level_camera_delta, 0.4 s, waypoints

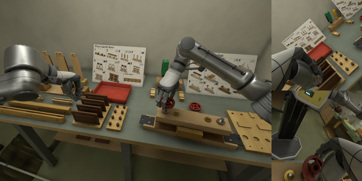R 145 413 454, 0 100 -1, -72 -1 -70, 64, tips 12 9 134, 26 89 135, 7 89 135, -11 47 60. L -251 362 425, 0 100 0, -32 0 -95, 0, tips 18 -45 134, 26 -55 135, 6 -53 135, -11 -45 65. Base. Head -1 37. Camera 1415, 0 61 79, 100 0 0

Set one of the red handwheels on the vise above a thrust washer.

R500506500500500500485t501523498i499489499m500488498r500500500 L500500500t500497499i499502499m500500500r500500500 B500500500 E499500
